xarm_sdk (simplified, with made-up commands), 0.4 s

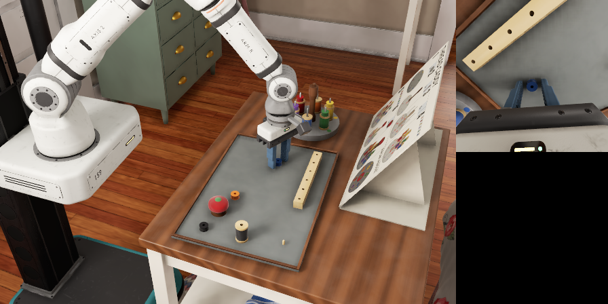R 566 185 800, 0 0 -100, -48 -87 1, 34. Base. Camera 842 -811 1595, -31 74 -60, 93 36 -3
arm.set_servo_cartesian([566.3, 185.3, 800.4, 179.7, 0.1, -29.0])
arm.set_gripper_position(266)
base.move(0.0, 0.0, 0.0)

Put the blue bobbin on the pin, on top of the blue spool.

arm.set_servo_cartesian([566.6, 185.2, 800.4, 179.7, 0.1, -29.0])
arm.set_gripper_position(112)
